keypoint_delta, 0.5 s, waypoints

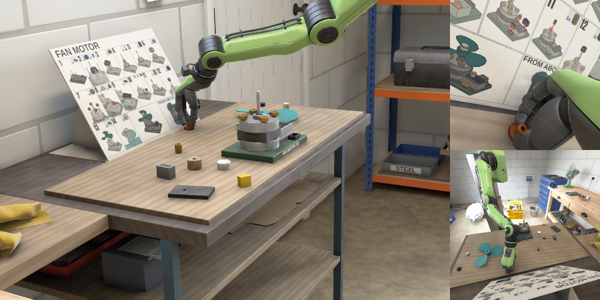R -115 455 1796, 0 100 0, -58 0 82, 13, tips 15 32 124, 24 58 125, 6 61 125, -10 40 66. Base. Camera 491, -1 29 96, 100 4 0

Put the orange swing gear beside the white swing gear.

R500500500493500510507500490t501506499i499495500m500494499r500500500 B500500500
